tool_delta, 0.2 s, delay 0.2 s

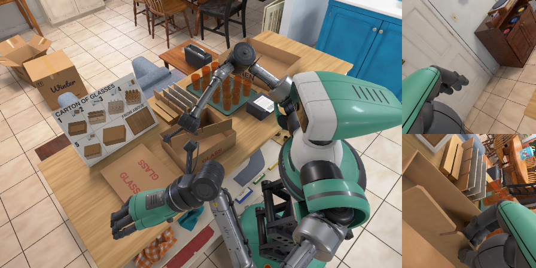R -71 843 750, 32 93 17, -41 -2 91, 0, tips 15 39 124, 25 53 125, 6 53 126, -10 43 56, -22 42 51. L -162 575 246, -27 96 -3, 95 27 13, 96, tips 15 12 123, 21 -106 124, 4 -106 125, -13 -107 122, -28 -104 102. Base. Camera 1029, -4 75 66, 100 5 0

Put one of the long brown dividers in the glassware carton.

R508527532496498499500t502519492i497491496m499489495r500500500l500500500 L501500500t500500500 B500500500
